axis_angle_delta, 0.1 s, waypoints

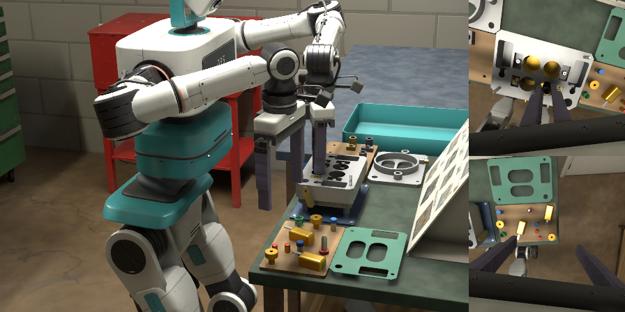R 411 -351 168, 0 0 -100, -15 -99 0, 128. L 410 -69 101, 0 0 -100, 42 -91 0, 18. Base. Camera 826 -1628 794, -34 86 -38, 93 36 -4

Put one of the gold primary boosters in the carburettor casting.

right position: 0.0 0.0 0.0
left position: 0.0 0.0 0.0; rotation: 0.04 -0.54 -0.84 0.6; gripper: 2.8
base: 0.0 0.0 0.0
